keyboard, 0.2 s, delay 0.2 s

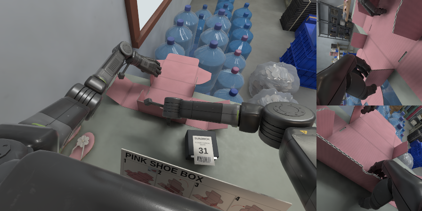R 61 646 363, -4 99 -11, 31 12 94, 65, tips 15 6 124, 22 87 125, 4 86 125, -12 87 122, -28 89 109. L -34 596 612, 17 85 50, -93 -3 37, 26, tips 15 -26 124, 21 -67 125, 4 -67 125, -13 -68 122, -28 -70 109. Base. Head 17 56. Camera 667, 0 83 55, 100 0 0

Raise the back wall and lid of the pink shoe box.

R> z7 L> f1 w1 x1
